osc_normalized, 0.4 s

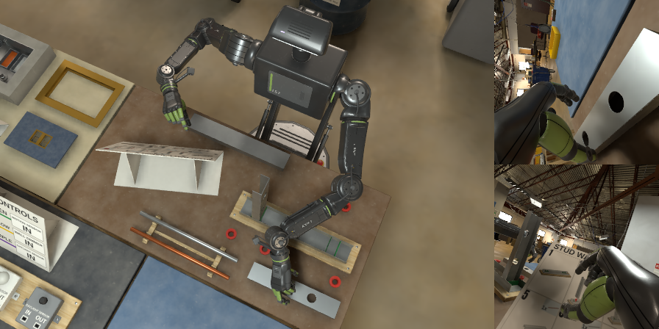R 332 -303 200, 45 67 -58, 59 27 76, 35, tips 15 12 125, 15 81 126, 6 44 74, -10 40 66, -22 39 59. L 683 286 77, -2 61 -79, -100 -3 0, 83, tips 15 3 124, 24 -95 125, 6 -96 126, -10 -40 66, -21 -39 60. Base. Camera 914 234 1710, -33 -16 -93, -44 90 0

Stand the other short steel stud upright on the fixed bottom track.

[0.000, 0.000, 0.000, 0.000, 0.000, 0.000, 0.27, 0.000, 0.000, 0.000, 0.000, 0.000, 0.000, 0.000, 0.000, 0.000, 0.000, 0.000, 0.000, 0.000, 0.000, 0.000, -0.011, 0.049, -0.134, 0.016, 0.002, -0.001, -0.73, 0.000, 0.000, 0.000, 0.000, 0.000, 0.000, 0.000, 0.000, 0.000, 0.000, 0.000, 0.000, 0.000, 0.000, 0.000, 0.000, 0.000, 0.000]
